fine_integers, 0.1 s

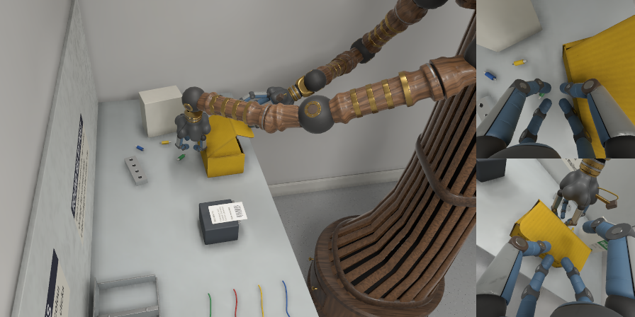R 657 -103 168, 81 22 -54, 26 -97 -1, 35, tips 0 -26 177, 82 0 179, 1 28 179, -18 -1 179. L 874 -53 84, 9 -36 -93, -69 -70 20, 32, tips 0 25 179, 26 0 178, 0 -26 179, -25 -1 179. Base. Camera 695 1207 1100, 0 -76 -65, -100 -4 5
65675,-10343,16833,-26258,-3366,-14328,3506,0,-2623,17732,8201,34,17879,147,2843,17870,-1782,-93,17879,87447,-5287,8398,26182,-10238,3195,3150,0,2542,17881,2583,-24,17840,-30,-2568,17862,-2457,-89,17855,0,0,0

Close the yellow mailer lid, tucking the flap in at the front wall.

67066,-10161,17133,-26336,-3365,-14250,4100,0,-3053,18000,8125,35,17891,-206,3016,18026,-1160,-443,17610,87264,-5452,8240,26235,-10170,3207,3500,0,2934,18017,2593,-30,17837,-46,-2573,17871,-2735,330,17917,12,-3,-1
